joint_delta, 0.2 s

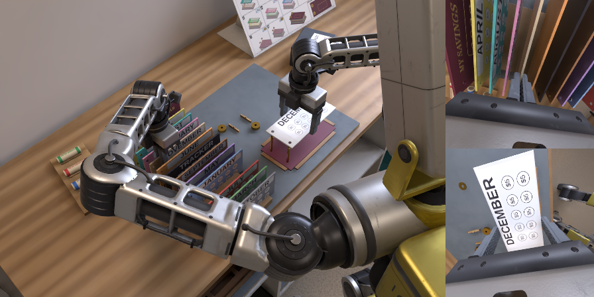R joints 92 16 -96 84 -88 84 -48, 467 -26 107, 0 0 -100, -90 -44 0, 85. L joints 107 53 -120 86 -79 74 -36, 491 335 101, 0 0 -100, -90 -43 0, 3. Torso joints 364. Base. Camera -220 398 956, 61 -19 -77, -35 -94 -5

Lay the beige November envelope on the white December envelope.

R500500500500500500500490 L499499500497502501498497 B500500500
